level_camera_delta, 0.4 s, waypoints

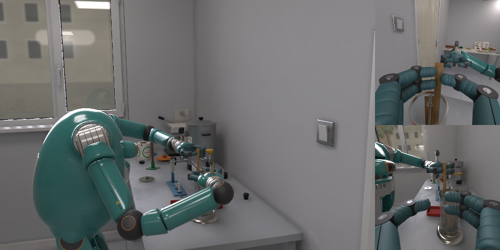R 49 361 1214, -23 -1 97, 97 0 23, 21, tips 0 -20 129, 12 18 131, -12 18 130. L 42 327 1369, 47 0 -88, -88 -1 -47, 5, tips 0 13 130, 12 -9 131, -12 -9 131. Base. Camera 614, 0 15 99, 100 2 0

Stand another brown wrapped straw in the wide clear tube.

R500500500500500500499t500500500i500500500m500500500 L500552500500500500498t500500499i500500499m500500500 B500500500
